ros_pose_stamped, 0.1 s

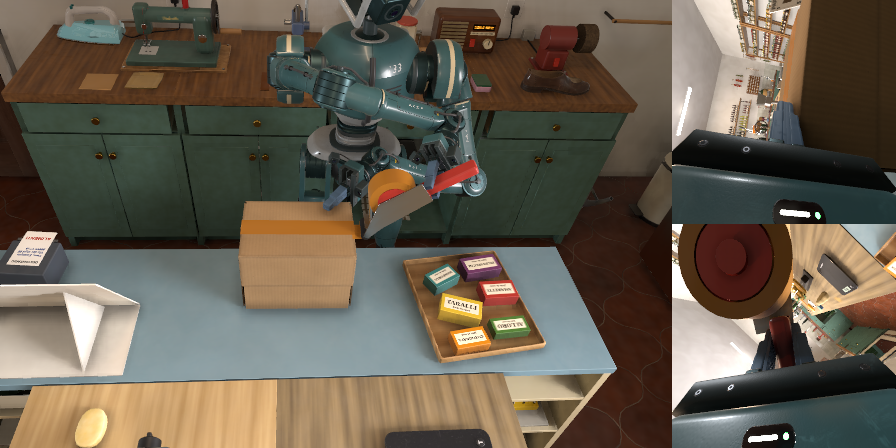R 504 101 327, 91 -35 -22, 2 57 -82, 22. L 421 -118 205, 77 -64 -8, -5 6 -100, 0. Base. Camera 1365 -211 1056, -71 9 -69, 6 100 6
right_pose: {position: {x: 0.5036, y: 0.1012, z: 0.3270}, orientation: {x: -0.245, y: 0.740, z: -0.395, w: 0.486}}
right_gripper: {position: 0.0219}
left_pose: {position: {x: 0.4213, y: -0.1176, z: 0.2054}, orientation: {x: -0.309, y: 0.666, z: -0.613, w: 0.292}}
left_gripper: {position: 0.0000}
base: {forward: 0.0000, left: 0.0000, turn_left: 0.000}

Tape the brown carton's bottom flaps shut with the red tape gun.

right_pose: {position: {x: 0.5044, y: 0.1007, z: 0.3158}, orientation: {x: -0.258, y: 0.729, z: -0.416, w: 0.480}}
right_gripper: {position: 0.0007}
left_pose: {position: {x: 0.4220, y: -0.1184, z: 0.1996}, orientation: {x: -0.311, y: 0.670, z: -0.609, w: 0.289}}
left_gripper: {position: 0.0003}
base: {forward: 0.0000, left: 0.0002, turn_left: 0.000}
